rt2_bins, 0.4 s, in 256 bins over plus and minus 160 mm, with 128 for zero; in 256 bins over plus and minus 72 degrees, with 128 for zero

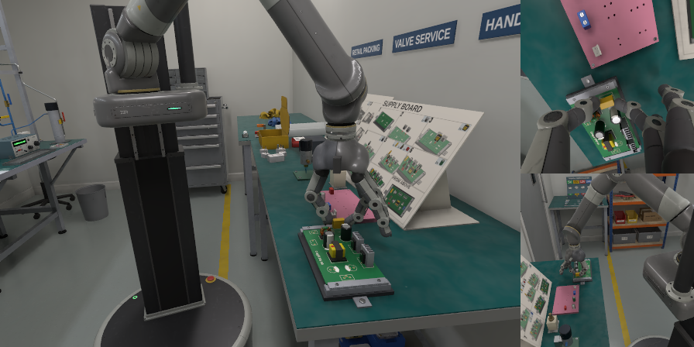R 494 399 857, 1 2 -100, 62 79 2, 23, tips 0 -25 175, 30 95 177, 0 21 178, -30 95 177. Base. Camera 1007 62 1159, -91 28 -31, 31 95 -4

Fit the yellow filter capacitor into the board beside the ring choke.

0 128 128 122 128 128 128 242 128 128 128 128 128 128 128 128 128 128 128 128 128 128 128
